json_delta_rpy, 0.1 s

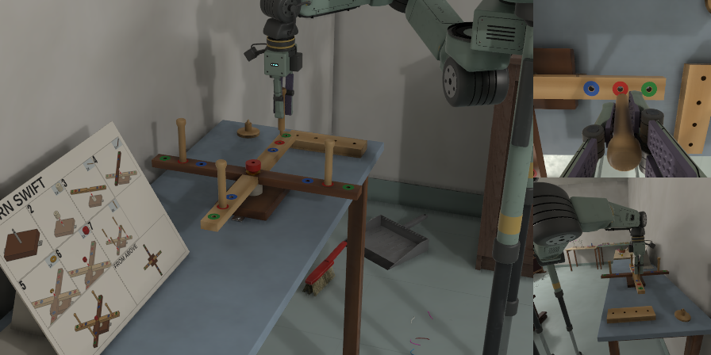R 655 26 155, 0 -1 -100, 6 -100 1, 14. Base. Camera -57 1764 898, 36 -82 -44, -92 -39 -1

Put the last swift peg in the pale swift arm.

{"arm": {"position": {"x": 1.5, "y": 0.1, "z": -0.6}, "grip": 0.00}}
